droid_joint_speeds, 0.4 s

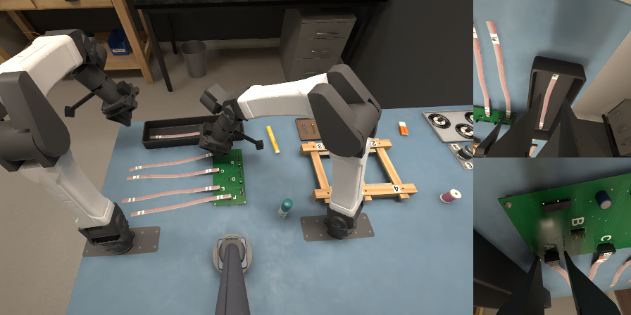R joints 47 22 103 33 71 -40, 320 28 23, 1 50 -87, -100 -2 -2, 30. L joints -4 12 91 75 69 -90, 398 306 119, 6 -36 -93, 100 7 4, 27. Camera -91 -5 632, 54 -4 -84, -7 -100 0

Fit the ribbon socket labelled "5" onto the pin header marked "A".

[0.00, -0.05, -0.11, 0.15, 0.00, 0.00, 0.60, 0.00, 0.00, 0.00, 0.00, 0.00, 0.00, 0.64]
